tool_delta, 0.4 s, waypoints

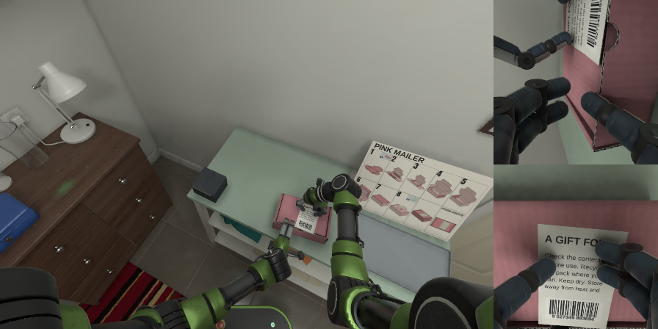R 248 906 408, 1 100 3, 97 0 -23, 34, tips 0 -26 145, 12 25 146, -12 25 146. L 152 900 344, 36 31 88, -14 95 -27, 9, tips 0 13 145, 12 -13 147, -12 -13 147. Base. Head 0 54. Camera 987, -1 82 57, 100 1 0

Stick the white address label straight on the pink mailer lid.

R500500500500500500501t500499500i500500500m500500500 L527501489500500498516t500513501i500495500m500495500 B500500500
